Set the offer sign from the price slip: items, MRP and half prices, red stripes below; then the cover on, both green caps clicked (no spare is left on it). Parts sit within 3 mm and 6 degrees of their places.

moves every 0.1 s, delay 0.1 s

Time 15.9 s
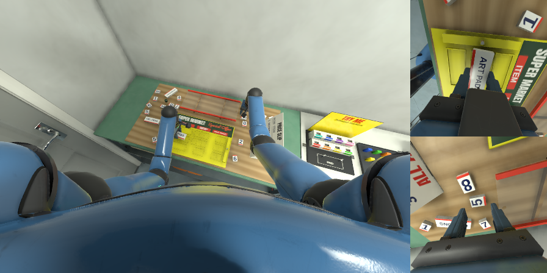C564 R573698393507598516406500535054e563631304 L461698351500600501531499595039e452649271

L503510499500498500500
L501507500
L500504500
hold
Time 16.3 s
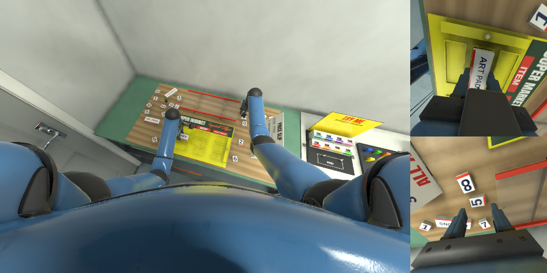C564 R573698393507598516406500535054e563631304 L462702351500600500527500596039e453649271

hold
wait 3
R501499500
hold
hold
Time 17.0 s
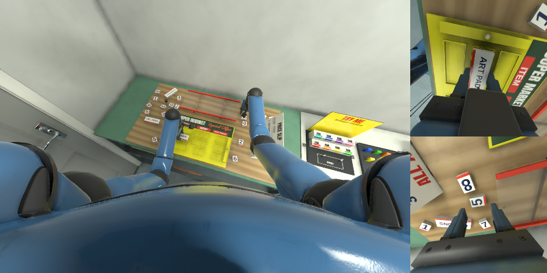C564 R573698393507598516406500535054e563631304 L462702351500600501528500596039e453649271

R500500499
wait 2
R500508500 L500502500
R500519500 L501506500499501499500
R500522501 L501507500
